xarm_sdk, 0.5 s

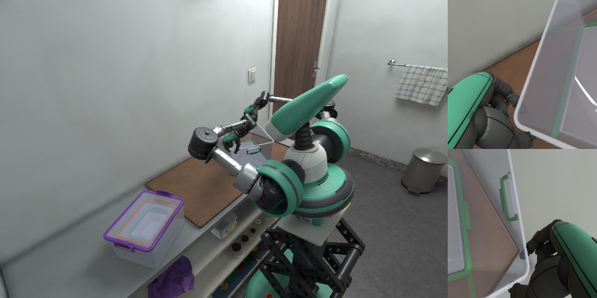R 619 -374 161, 8 -33 -94, 97 26 -1, 20, tips 13 23 123, 14 71 124, 6 45 63, -10 42 56, -22 42 51. L 474 -30 161, -1 0 -100, -96 -27 1, 13, tips 14 -27 123, 15 -65 124, 7 -45 62, -10 -43 56, -22 -42 51. Base. Camera -281 753 866, 61 -58 -54, -72 -70 -6
right.set_servo_cartesian([619.3, -374.3, 161.2, -179.6, 20.0, 105.2])
right.set_gripper_position(180)
right.move_thumb(12.9, 23.0, 123.5)
right.move_index(14.3, 71.3, 124.4)
right.move_middle(6.2, 45.3, 62.8)
right.move_ring(-9.8, 42.4, 55.9)
right.move_little(-22.0, 41.9, 51.1)
left.set_servo_cartesian([474.1, -30.2, 161.0, 179.3, 0.1, -74.1])
left.set_gripper_position(114)
left.move_thumb(13.8, -27.4, 123.0)
left.move_index(15.1, -65.3, 124.1)
left.move_middle(6.6, -45.2, 62.2)
left.move_ring(-9.9, -42.8, 55.9)
left.move_little(-21.9, -41.9, 50.8)
base.move(0.0, 0.0, 0.0)

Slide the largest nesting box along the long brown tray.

right.set_servo_cartesian([603.8, -390.2, 177.3, -179.6, 20.0, 102.1])
right.set_gripper_position(48)
right.move_thumb(18.4, 38.2, 120.4)
right.move_index(17.1, 54.6, 120.7)
right.move_middle(6.2, 44.6, 62.4)
right.move_ring(-10.8, 43.4, 55.9)
right.move_little(-21.6, 41.5, 51.5)
left.set_servo_cartesian([481.3, -45.0, 176.6, 179.1, 0.0, -77.6])
left.set_gripper_position(0)
left.move_thumb(20.2, -42.6, 119.0)
left.move_index(16.8, -52.6, 120.8)
left.move_middle(6.6, -44.4, 62.8)
left.move_ring(-10.1, -43.0, 55.8)
left.move_little(-21.5, -41.9, 50.7)
base.move(0.0, -0.1, 0.0)
